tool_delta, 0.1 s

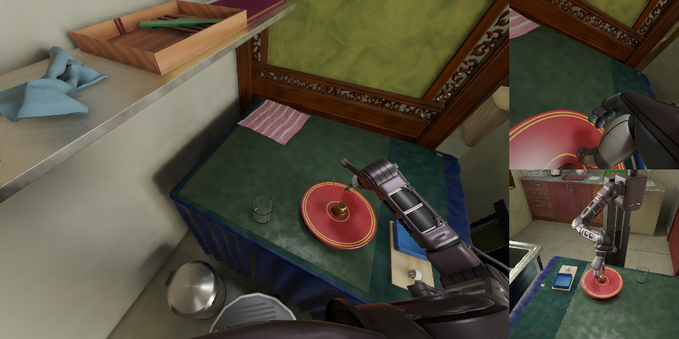R 329 556 368, -20 98 7, 74 11 67, 35, tips 13 18 104, 20 66 105, 5 66 105, -9 33 55, -18 33 49. Base. Camera 724, 0 78 62, 100 0 0

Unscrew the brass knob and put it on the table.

R490481506495491500510t500492500i500503500m500503500r500501500l500500500 B500500500
